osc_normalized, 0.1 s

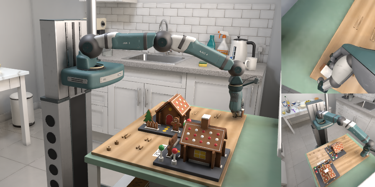R 735 263 21, 15 61 -78, -9 -77 -63, 10, tips 15 8 118, 19 32 79, 5 34 78. Base. Camera 886 -1111 489, -43 86 -28, 89 45 2

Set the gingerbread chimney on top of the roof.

[0.000, 0.000, 0.000, 0.000, 0.000, 0.000, 0.94, -0.063, 0.069, 0.000, 0.000, 0.000, 0.000, 0.000, 0.000, 0.000, 0.000, 0.000, 0.000]
